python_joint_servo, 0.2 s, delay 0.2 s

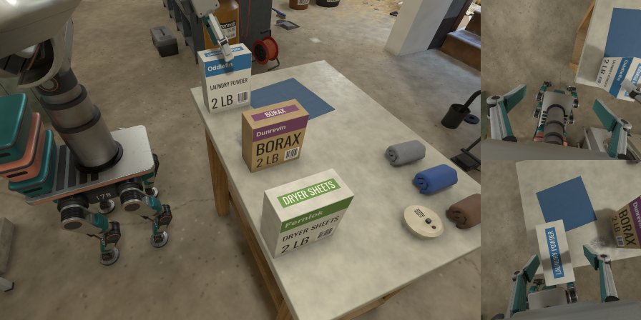R joints -40 140 57 119 123 -79 94, 537 -215 1032, 33 0 -94, 0 -100 0, 102. L joints 126 16 -94 90 -99 116 -144, 492 46 1122, 0 0 -100, 0 -100 0, 144. Torso joints 245. Camera 313 -941 1380, 24 63 -74, 93 -36 -1
right.servo_j([-0.706, 2.446, 0.994, 2.081, 2.143, -1.386, 1.639])
right.gripper.move(0.102)
left.servo_j([2.198, 0.280, -1.645, 1.573, -1.721, 2.023, -2.521])
left.gripper.move(0.144)
torso.move(0.245)

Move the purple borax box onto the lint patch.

right.servo_j([-0.698, 2.245, 0.941, 1.934, 2.312, -1.562, 1.342])
right.gripper.move(0.106)
left.servo_j([2.200, 0.280, -1.645, 1.573, -1.721, 2.024, -2.521])
